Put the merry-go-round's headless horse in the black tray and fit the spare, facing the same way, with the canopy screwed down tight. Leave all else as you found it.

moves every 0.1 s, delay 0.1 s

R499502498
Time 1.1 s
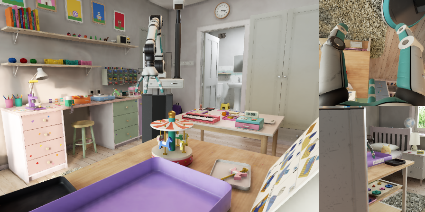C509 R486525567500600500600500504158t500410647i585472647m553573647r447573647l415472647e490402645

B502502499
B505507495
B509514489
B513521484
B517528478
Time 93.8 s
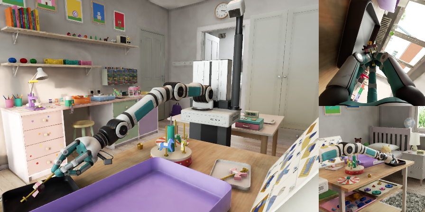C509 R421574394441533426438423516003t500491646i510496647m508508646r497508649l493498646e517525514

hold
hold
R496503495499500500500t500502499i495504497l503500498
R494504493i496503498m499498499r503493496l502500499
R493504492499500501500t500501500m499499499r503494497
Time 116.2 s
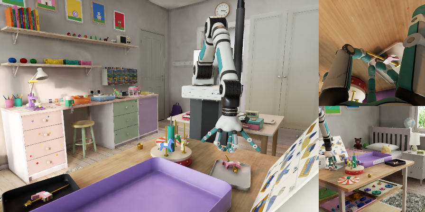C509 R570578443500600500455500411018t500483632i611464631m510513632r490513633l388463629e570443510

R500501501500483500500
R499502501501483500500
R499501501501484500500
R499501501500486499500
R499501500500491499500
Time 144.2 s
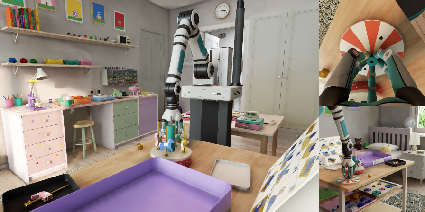C509 R517580503500600500564500423021t500482646i517495647m511515646r488516646l482494647e539427535

R498462500500486500500
R498458499500484500500
R499456499500482500500
R499456499500481500500
R498457499500482499500
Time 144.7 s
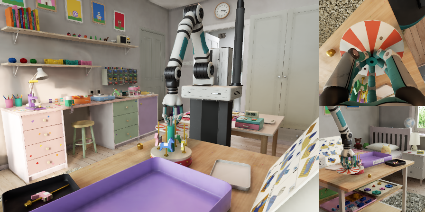C509 R517559503499600500581500441021t500482646i517495647m511515646r488516646l482494647e549416548

R498457499501482499500
R498457498501482500500i484503491r509488492l515507491
R499459497500482500500
R498467489500482500500
R496478478500482500500
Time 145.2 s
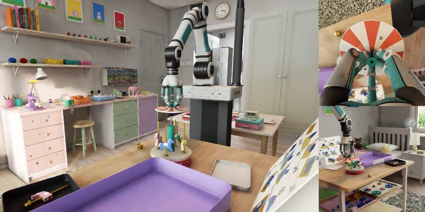C509 R517536502500600500596500472021t500482646i517495647m511515646r489516646l482494647e559409563

R495488467501482499500
R495496459501482499500
R495500455500482500500
R495501455499482500500
R494501455499482500500
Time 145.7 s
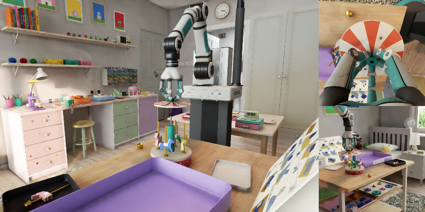C509 R516529485500600501600500505021t500482646i517495647m512515646r489516646l482494647e556412554

R494501454500482500500
R494501454500482500500
R494501454499482500500
R495501456499482500500
R495502458499483500500
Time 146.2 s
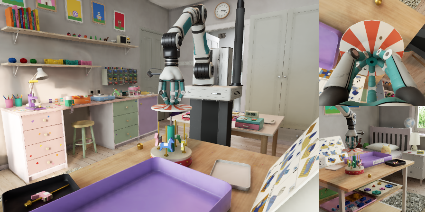C509 R513529461500600501592500538021t500482646i517495647m512515646r489516646l482494647e550421538

R495505467499486500500
R497509481500490500500
R498509492500494500500
hold
R498502499
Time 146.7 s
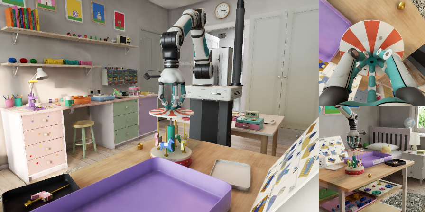C509 R512532447500600501581500559021t500482646i517495647m512515646r489516646l482494647e548429528

R498501499499500500500
R498501499
hold
R498503499
R497506499501501499500m489488491
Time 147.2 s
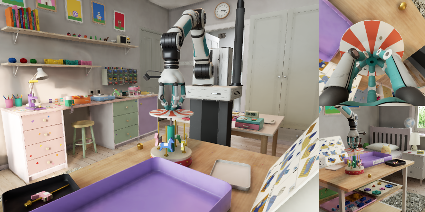C509 R512532447499600500581501559021t500482646i517495647m512515646r489516646l482494647e548429528

R497508499
R498508499
R499507499
R499506499
R498505499
